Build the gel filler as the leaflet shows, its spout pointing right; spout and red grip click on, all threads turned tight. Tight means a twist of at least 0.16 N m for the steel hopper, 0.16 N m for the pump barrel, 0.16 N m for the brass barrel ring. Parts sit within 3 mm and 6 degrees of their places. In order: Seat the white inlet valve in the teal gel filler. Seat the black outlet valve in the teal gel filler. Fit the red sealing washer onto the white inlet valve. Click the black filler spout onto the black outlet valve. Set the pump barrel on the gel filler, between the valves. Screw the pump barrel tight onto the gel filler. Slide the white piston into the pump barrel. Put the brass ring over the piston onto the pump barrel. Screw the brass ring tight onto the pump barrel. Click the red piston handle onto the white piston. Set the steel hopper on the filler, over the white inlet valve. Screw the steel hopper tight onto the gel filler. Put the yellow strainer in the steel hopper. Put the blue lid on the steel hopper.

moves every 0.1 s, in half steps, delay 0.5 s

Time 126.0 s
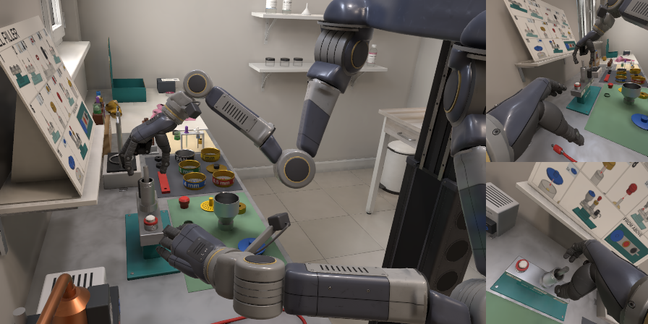C524 R446600458493600494405492471060t515509624i524584626m506584626r490541565l479539559e535596459 L484612395494574567582542461096t515512623i521394624m504394625r487393622l472396602e584589339

R549470539502476498500
R564486549502470496500
R570502552504466496500
R572516552504464498500
R572526552504464498500
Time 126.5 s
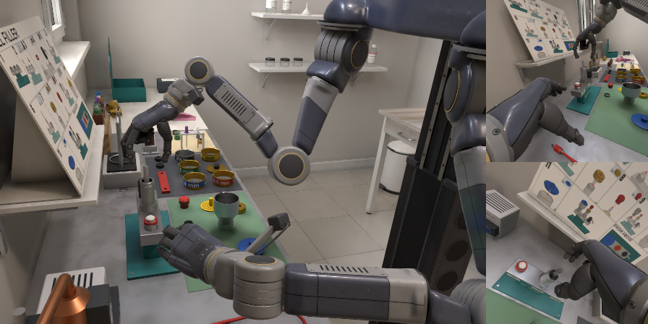C524 R448592459493600494406492467060t515509624i524584626m506584626r490540566l478539560e531593457 L484612395494574567582542461096t515512623i521394624m504394625r487393622l472396602e584589339

R566530551504468498500e530528569
R555528544504474498500e541534594
R551528541504478496500e547526591
R546528537502480498500e547518573
R542526535500482498500e545512555
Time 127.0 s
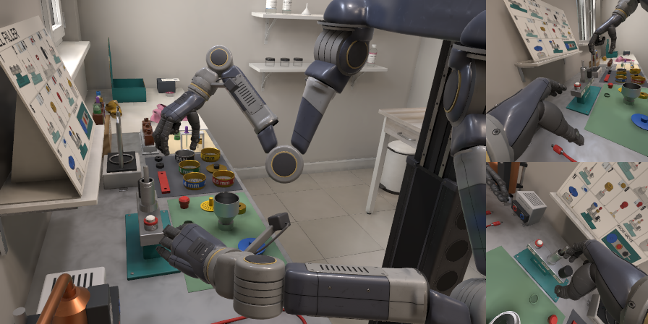C524 R467592474497600496422495438060t515509624i524584626m506584626r490540566l478539560e531596465 L484612395494574567582542461096t515512623i521394624m504394625r487393622l472396602e584589339

R540526534502484498500e541508544
R538526536502486500500e540504538
R539528538502488500500e541504528
R541532540500492498500e544504513
R543536541500496498500e543504503
